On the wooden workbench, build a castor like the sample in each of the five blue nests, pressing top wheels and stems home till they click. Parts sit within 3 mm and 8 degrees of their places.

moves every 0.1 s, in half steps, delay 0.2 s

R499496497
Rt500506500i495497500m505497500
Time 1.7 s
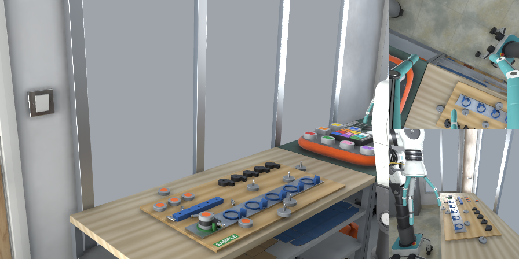C516 R695614671500600500420500440175t500404700i583548700m417548700e757551603

R496496498t500512500i490494500m510494500
Rt500512500i490494500m510494500
Rt500511500i491495500m509495500
Rt500511500i490495500m510495500
Rt500511500i490495500m510495500
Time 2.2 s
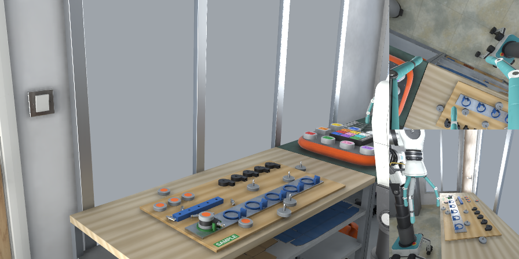C516 R694614671500600500420500440155t500416700i573542700m427542700e756552604

Rt500511500i491495500m509495500
Rt500511500i491494500m509494500
Rt500511500i491494500m509494500
Rt500511500i490494500m510494500
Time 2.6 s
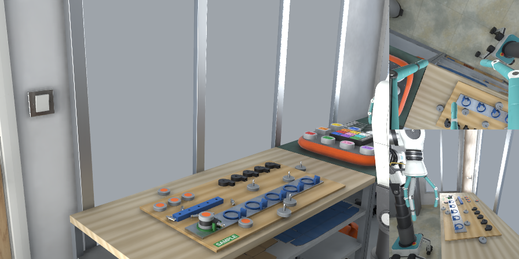C516 R694614671500600500420500440128t500431700i561536700m439536700e756552604

R498496495t500511500i490494500m510494500
R498494495t500511500i490494500m510494500
Rt500511500i490494500m510494500
Rt500512500i490494500m510494500
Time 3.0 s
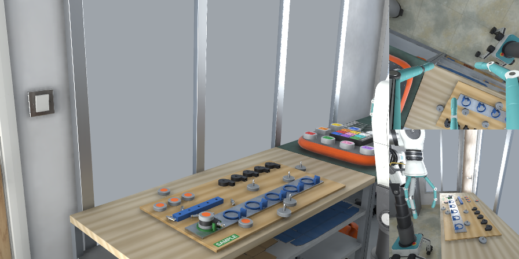C516 R694614671500600500420500440099t500445700i549528700m451528700e756552604

Rt500512500i490494500m510494500
Rt500512500i489494500m511494500
Rt500512500i489494500m511494500
Rt500513500i489494500m511494500
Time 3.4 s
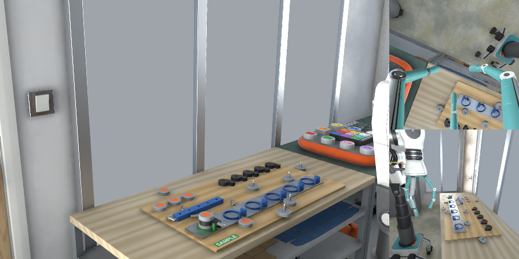C516 R694614671500600500420500440066t500462700i535520700m465520700e756552604

Rt500513500i489494500m511494500
Rt500512500i489494500m511494500
R494498499t500506500i495497500m505497500
R487502509499500502500t500504500i495497500m505497500
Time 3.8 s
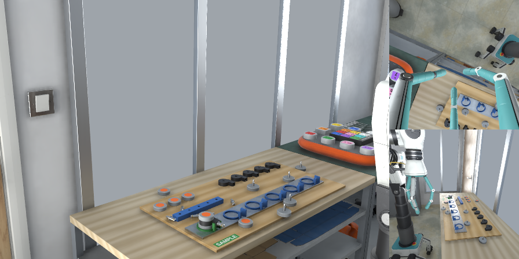C516 R694614671500600500420500440034t500479700i521512700m479512700e756552604

R475504521497502505500t500507498i492495498m508495498
R462508535497502507500t500501500i498499500m502499500
R446510545496502509500t500499500i499500500m501500500
R432512557496500509500i502501501m498501501
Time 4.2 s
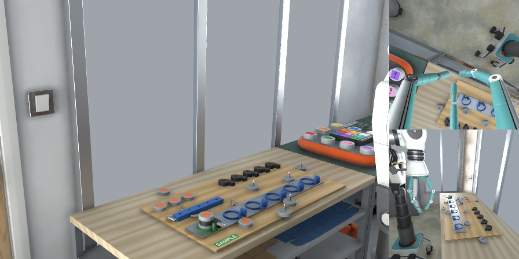C516 R691615673498600499420498440019t500485699i514508699m486508699e754553608

R418510563494500508500
R404508570494500508500
R392502571495500506500
R382494573496500505500e398516587
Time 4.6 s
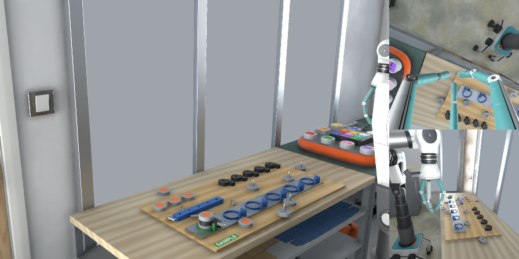C516 R680617683493600495420492441023t500482699i515509700m485509700e743560621

R377484571e391482584
R371472568500498500500e381460579
R369460563502498496500e373460573
R375452556504498495500e371460559
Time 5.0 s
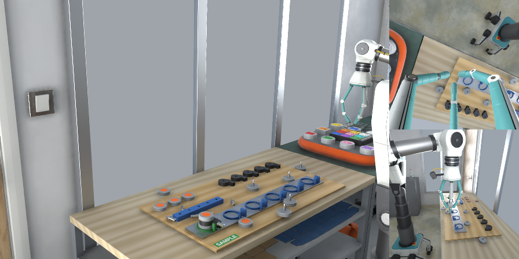C516 R660617696491599492420487441023t500482699i516509700m485509700e724560635

R383444547506500492500e373458551
R393438541508500493500e381454537
R406436531509500491500e391452526
R418438524510502492500e406456518
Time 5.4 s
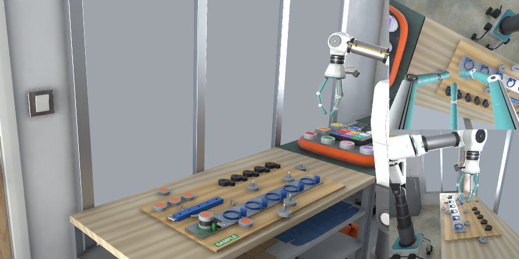C516 R639609706494600493420491440023t500482699i515509700m485509700e702553645

R432440519510502493500e417460512
R448450513509502495500e435466507
R464462507506500496500e453476502
R479476501
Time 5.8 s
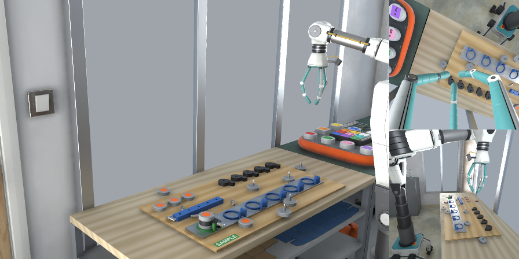C516 R624598711499600498420498441023t500482699i515509700m485509700e688545647

R492488498503500499500
R497494497
hold
hold
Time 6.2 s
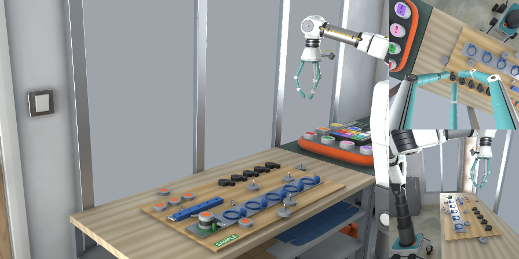C516 R622595712500600500420500441023t500482699i515509700m485509700e685544647

hold
B501506500
B505519500
B509534500
B511546500
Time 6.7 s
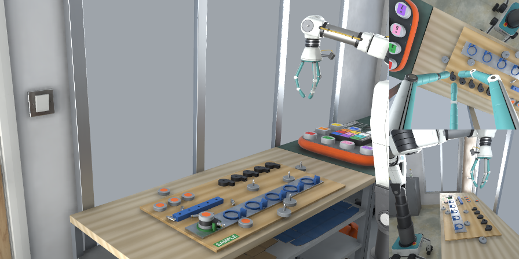C516 R621596712500600500420499441023t500482699i516509700m485509700e682543646

B512552500
B512550500
B510539500
B506522500
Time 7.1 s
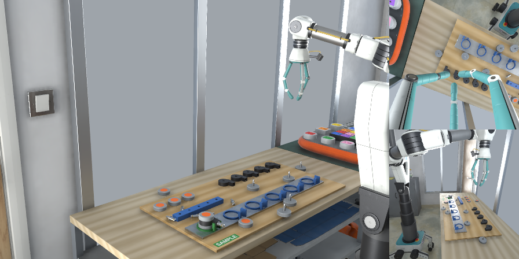C516 R601595703500600500420500440023t500482699i516509700m485509700e661543638

hold
hold
hold
hold
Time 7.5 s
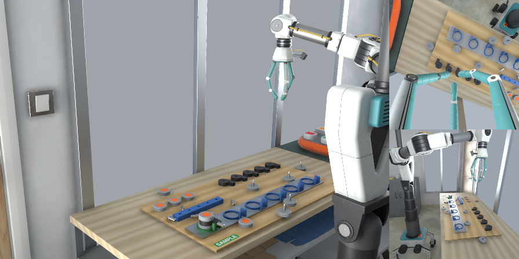C516 R592594699501600500420501441023t500482699i516509700m485509700e658544636

hold
hold
hold
hold
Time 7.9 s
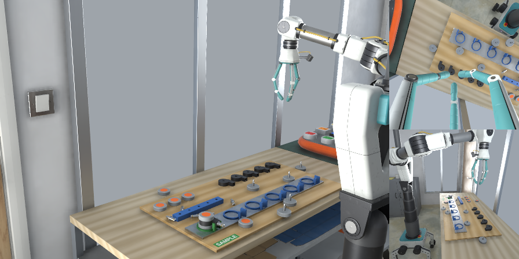C516 R596596702499600499419499441023t500482699i516509700m485509700e657544636

hold
hold
hold
hold
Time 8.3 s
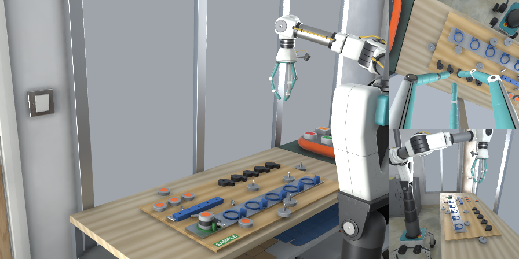C516 R594595700500600500420500441023t500482699i516509700m485509700e657543635

hold
R500500496
R498508495e494530504
R500520496e490550507
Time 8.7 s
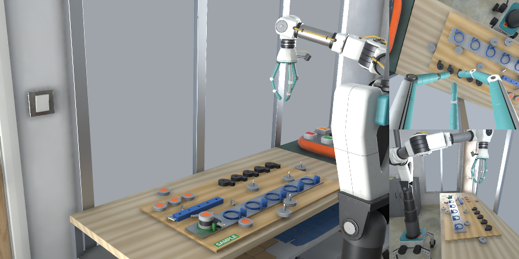C516 R594595701500600500420500441023t500482699i516509700m485509700e657544636

R500534496e490568507
R499544497e490576507
R499552497e488582508
R498562495e490590508
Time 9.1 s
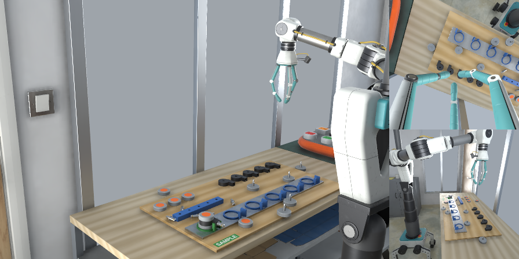C516 R594600701500600500420500441023t500482699i516509700m485509700e656553637

R500568496e494592508
R500568496e494590508
R501544498e495560506
R499542497e492558507
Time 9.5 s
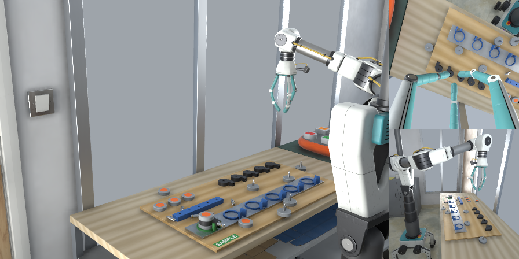C516 R594611701500600500420500441023t500482699i516509700m485509700e656568638

R498544495e494558508
R498552495e494568508
R499546497e494562508
R502542496e494558508
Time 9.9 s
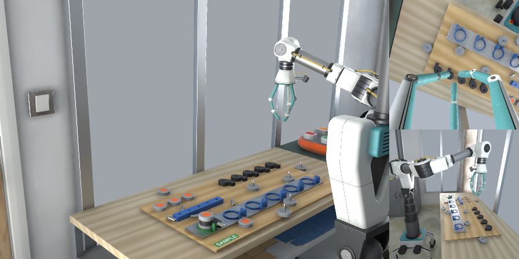C516 R594621701500600500420500441023t500482699i516509700m485509700e656579639

R500532496e494548508
R500540496498500499500e494552508
R499546497e496560509
R499556497e497570512
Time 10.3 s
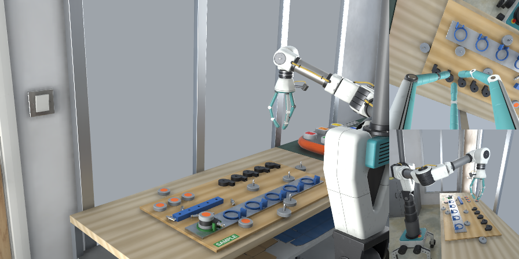C516 R594628701500600500420500441023t500482699i516509700m485509700e655588640

R499556497e499570511
R499550497e501564512
R502550496e504562511
R502546496e504556511
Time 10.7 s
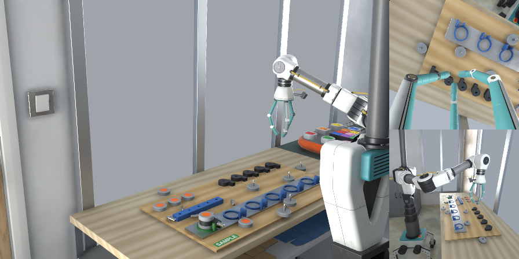C516 R594638701500600499420500441023t500482699i516509700m485509700e656599642

R500544496e504550511
R499542497e504546511
R500542496e506546511
R499542497e506548511
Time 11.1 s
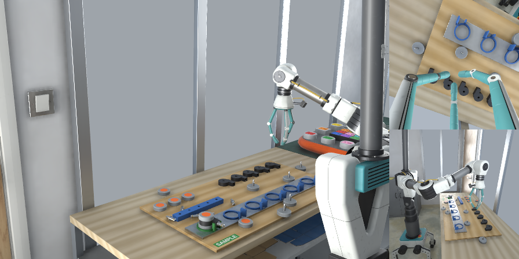C516 R594645701500600499420500441023t500482699i516509700m485509700e657608643

R500544496e508550512
R500544496e508552512
R500540496e509550513
R500532496e507550514
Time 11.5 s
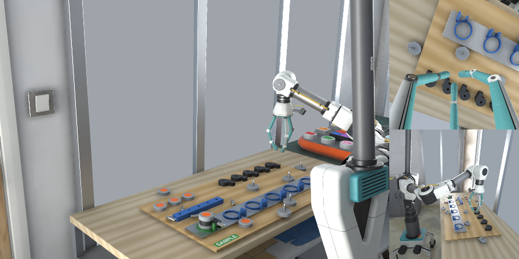C516 R594653701500600499420500441023t500482699i516509700m485509700e658616645

R500520496502500501500e506538511
hold
R501498494
R501496494
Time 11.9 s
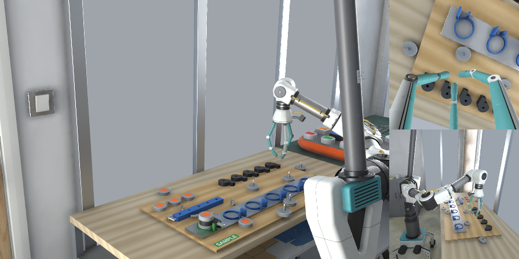C516 R594659701500600500420500441023t500482699i516509700m485509700e660623647

hold
hold
hold
hold
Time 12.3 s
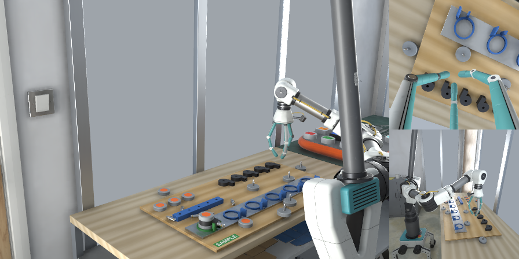C516 R594658701500600500420500441023t500482699i516509700m485509700e660623647

R518498513e507488499
R538498533e518472495
R562496555e524456491
R577498567e519458493
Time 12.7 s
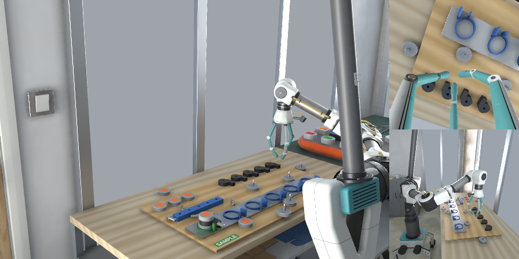C516 R596658703500600500420500441023t500482699i516509700m485509700e661621647

R584502575e509472495
R586508575
R583524574
R577536567
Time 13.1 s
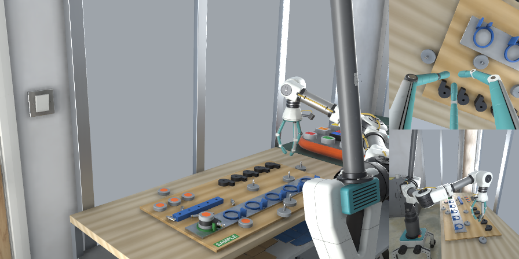C516 R610659715500600499420499441023t500482699i516509700m485509700e664615646

R567546555
R552546544
R532532526
hold
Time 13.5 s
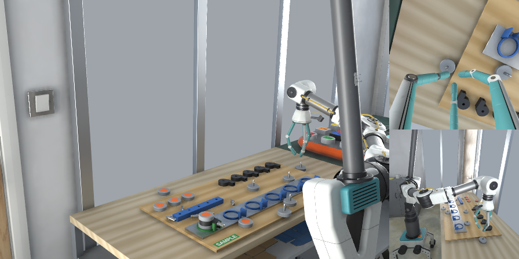C516 R622666726500600499420499441023t500482699i516509700m485509700e663617646

hold
hold
hold
hold
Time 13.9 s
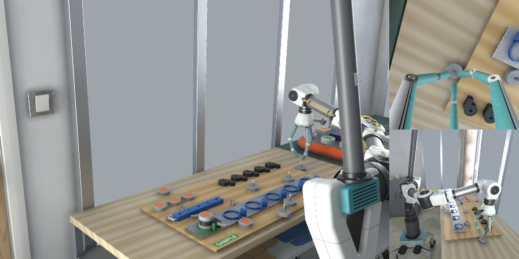C516 R624668728500600500420500441023t500482699i516509700m485509700e663618646

hold
R498498495
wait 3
R500512496
R500528496
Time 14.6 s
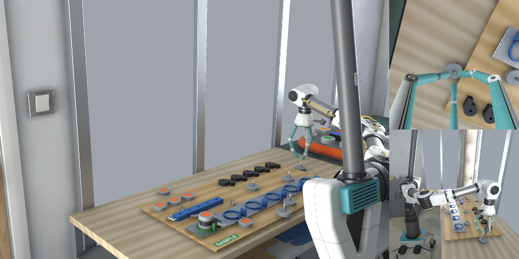C516 R624669728500600500420500441023t500482699i516509700m485509700e663618646

R501542498
R501542498t500503500i497498500m503498500
R500536496t500505500i495497500m505497500
R500524496t500505500i495497500m505497500
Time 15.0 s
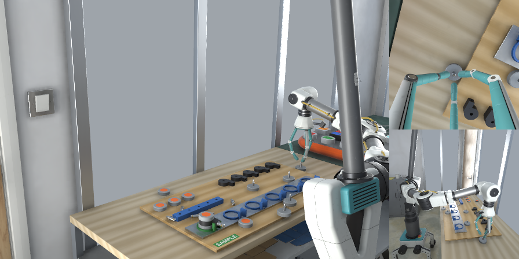C516 R624674728500600500420500441023t500482699i515509700m485509700e664620646

R500514496t500505500i495497500m505497500
Rt500505500i495497500m505497500
Rt500505500i495497500m505497500
Rt500505500i499500500m501500500
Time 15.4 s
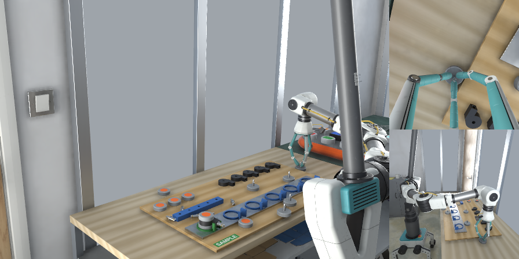C516 R624678728500600500420500441009t500489699i509505700m491505700e665622646

Rt500503498i494497497m506497497
R499492497t500507497i489494495m511494495
R499468497t500510496i484490493m516490493e485484504
R498440490t500510496i485492494m515491494e488474503
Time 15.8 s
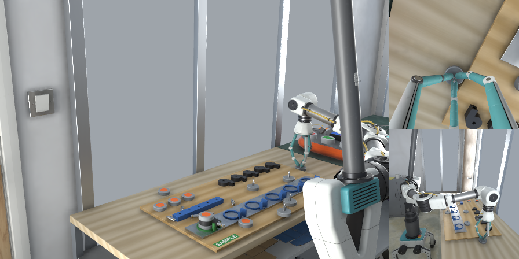C516 R624679728500600500420500441005t500491699i508504700m492504700e665622646

R496426465m514492494e513474495
R495432436
R493454406
R491474386
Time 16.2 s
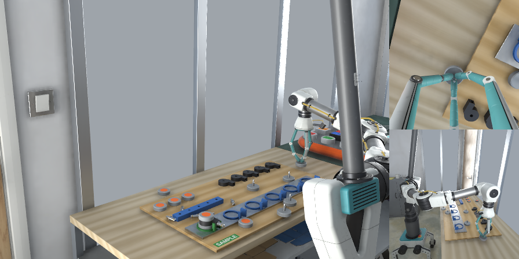C516 R623670725500600500420500441004t500492699i507504699m493504699e668618645

R489490376
R489496371
R489498371
R488498373
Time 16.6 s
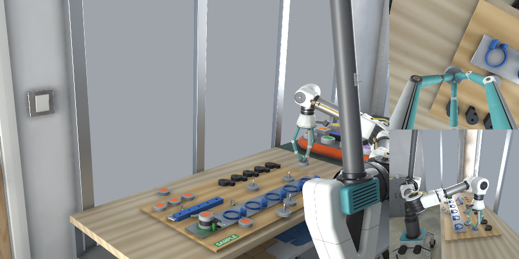C516 R622666707500600501420501441004t500492699i507504699m493504699e682620639

R490498383
R491498401
R493496435
R496498465
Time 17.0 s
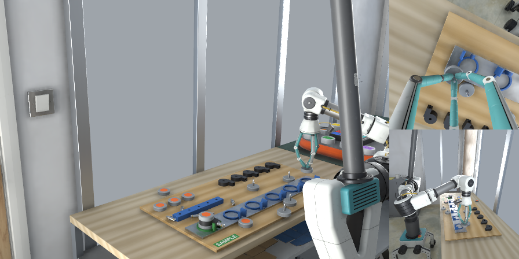C516 R620666685500600501420501441004t500492699i507504699m493504699e692621633

hold
hold
hold
hold
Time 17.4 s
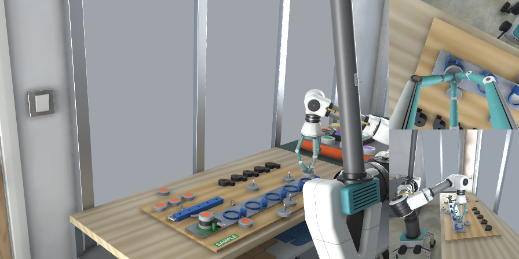C516 R620666681500600500420500441004t500492699i507504699m493504699e693621632

hold
R498496499
hold
hold
hold
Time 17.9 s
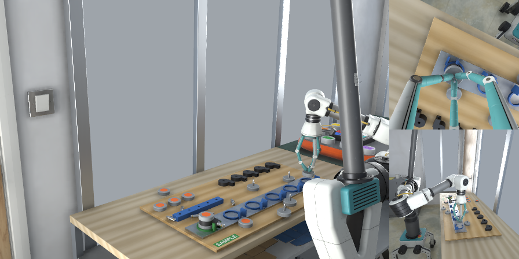C516 R620666681500600500420500441004t500492699i507504699m493504699e693621632

hold
R501502498498500504500
R501510498496500509500
R503524497
R502532496
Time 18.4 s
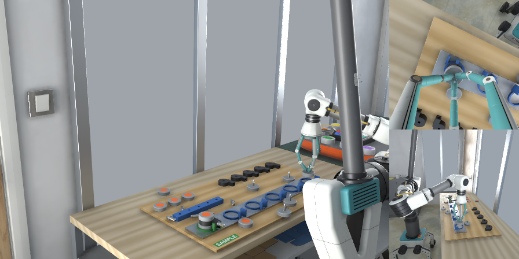C516 R620667681497600498420497441004t500492699i507504699m493504699e694621632

R500534496
R499526497
R499516497
hold
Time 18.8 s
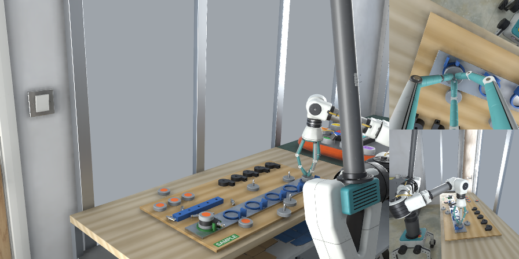C516 R620672681496600498420495441004t500492699i507504699m493504699e696622631

hold
hold
Rt500507498i489494495m511494495
R499494497t500502500i496498499m504498499
Rt500499500i501500500m499500500
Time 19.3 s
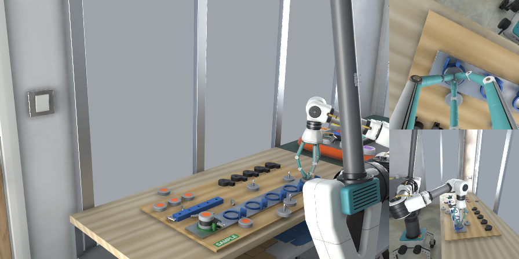C516 R620674681496600498420495441004t500492699i507504699m493504699e696623631

Rt500499500i501501500m499501500
R499494497t500498500i501501500m498501500
R499488497t500498500i502501500e500492500
R499464497t500494500i505503500m495503500
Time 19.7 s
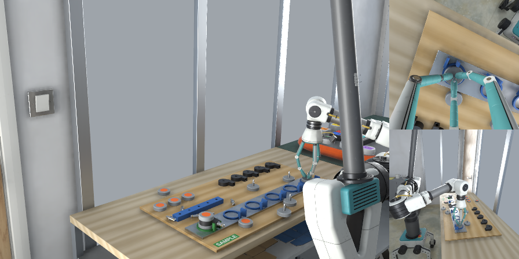C516 R620673681496600498420495441008t500490699i509505700m491505700e696623631

R491442500t500494500i506504500m494504500
R457446516502500496500
R421466532503500495500t500498500
R402490540503500493500
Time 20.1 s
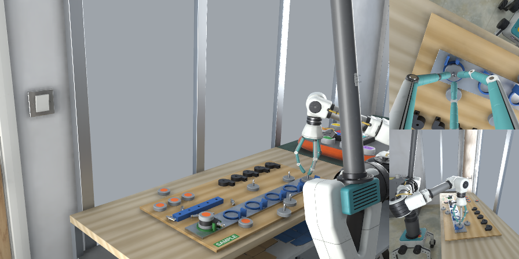C516 R616666683496600498420496441022t500483699i515509700m485509700e693620633

R408498537505500494500
R440498521
R470496508
hold
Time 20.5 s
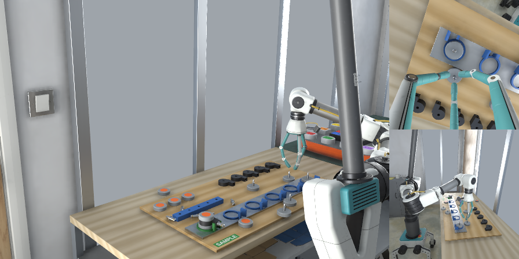C516 R603665689500600500420500441023t500483699i515509700m484509700e678619641

hold
hold
R499514497
R499532497
R499544497
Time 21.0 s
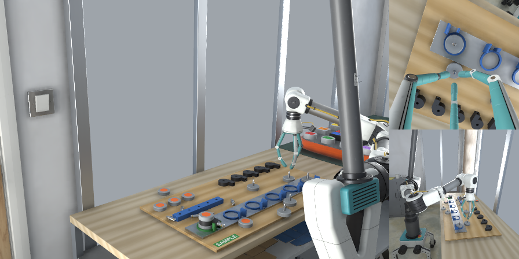C516 R602665689500600500420500441023t500483699i515509700m484509700e677620641

R499544497t500502500i497498499m503498499
R499536497t500504500i495497499m505497499e509508495
R502526496i495497500m505497500
R501512498t500504500i496498500m504498500
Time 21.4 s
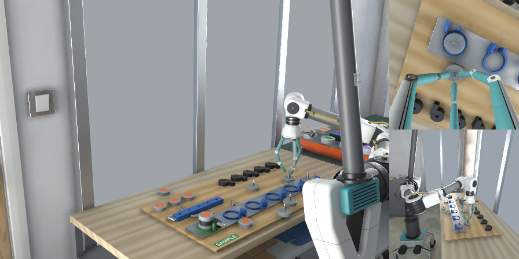C516 R602673689500600500420500441020t500484699i514508700m486508700e678622641

Rt500504500i496498500m504498500
Rt500504500i496497500m504497500
R499498497t500504500i496497500m504497500
Rt500504500i501500500m499500500
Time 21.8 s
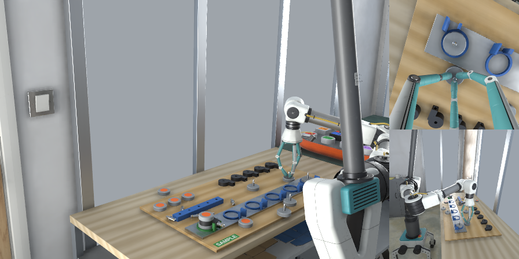C516 R602676689500600500420500441009t500489699i509505699m491506699e679622641

R499494497t500502499i496498498m504498498
R499470497t500505498i491495496m509495496
R498444490t500508496i485492494m515492494
R494438460t500510496i485492494m515492494
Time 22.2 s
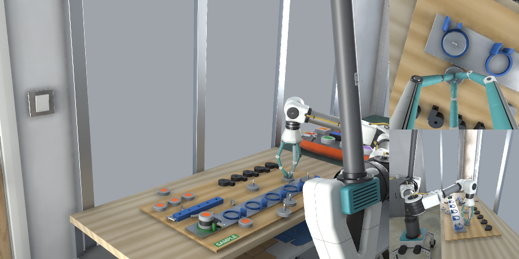C516 R602675689500600500420500441006t500491699i508504699m492505699e678622641

R490450422
R486472392
R484484382
R486494388
